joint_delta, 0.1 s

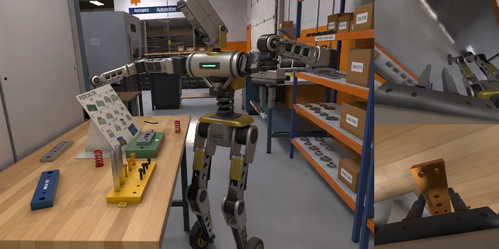R joints 82 92 -96 72 104 -88 40, 293 -590 932, -12 22 -97, -88 -48 0, 56. L joints 113 86 -96 117 99 -104 12, 336 384 1083, 0 0 -100, -35 -94 0, 28. Torso joints 450. Base. Camera 1309 767 1283, -77 -59 -25, -60 80 -4

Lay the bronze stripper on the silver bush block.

R541522571498464392499490 L499503499500499501498500 B500500500
